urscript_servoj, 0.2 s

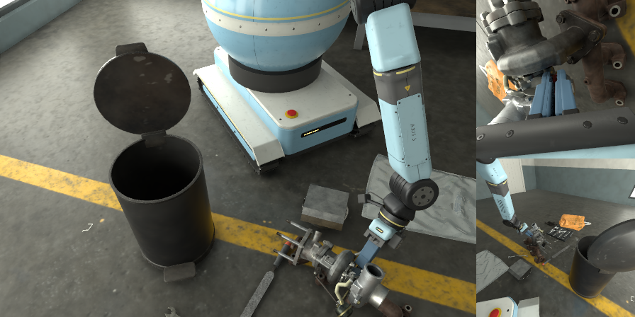R joints 19 115 19 45 -105 43 51, 828 -228 185, 16 -57 -81, -21 78 -59, 8. Camera 1125 -670 1038, -65 26 -72, 42 90 -5
servoj([0.3255, 2.0054, 0.3319, 0.7902, -1.8331, 0.7426, 0.8987])
rq_move(234)

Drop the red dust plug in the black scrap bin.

servoj([0.3266, 2.0089, 0.3382, 0.7806, -1.8196, 0.7445, 0.8746])
rq_move(226)
